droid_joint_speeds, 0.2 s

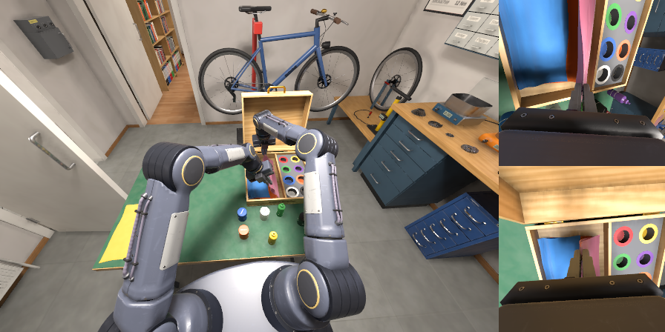R joints 4 62 16 48 -45 71 25, 679 -232 976, 11 -13 -99, -14 -98 11, 3. L joints -38 62 -8 74 25 44 9, 479 -200 975, -6 -50 -87, -13 -86 50, 3. Torso joints 585. Base. Head -12 48. Camera 52 -18 1597, 65 -14 -75, -21 -98 0

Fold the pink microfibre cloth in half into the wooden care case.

[-0.17, 0.20, -0.10, -0.13, -0.07, 0.06, 0.12, 0.95, 0.14, 0.00, 0.04, 0.13, 0.01, -0.11, -0.17, 0.95, 0.000, 0.000, 0.000, 0.00, 0.00, 0.00]
